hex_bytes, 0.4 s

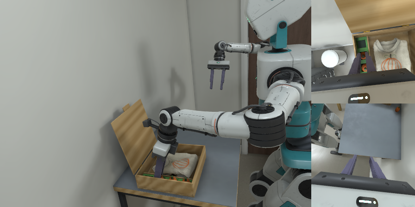R 320 438 1346, -24 90 -36, -92 -8 40, 50. L -65 549 717, -28 95 11, 36 0 93, 18. Base. Camera 609, -5 34 94, 99 14 0

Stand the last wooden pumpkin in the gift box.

8008008008008008009BC8068017EE800800800DC7800800800
